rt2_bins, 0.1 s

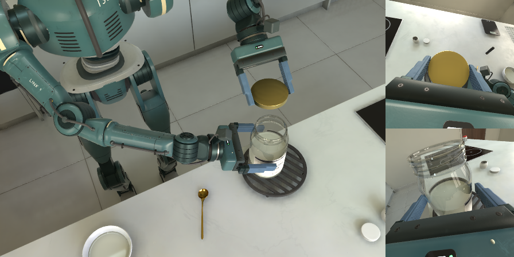R 573 291 112, 28 92 -26, 96 -29 0, 110. L 543 309 278, 81 -11 -58, -14 -99 -1, 85. Camera 991 -32 920, -56 18 -81, 42 90 -8

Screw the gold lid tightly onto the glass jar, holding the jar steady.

0 128 129 127 128 128 128 0 128 128 128 128 128 128 77
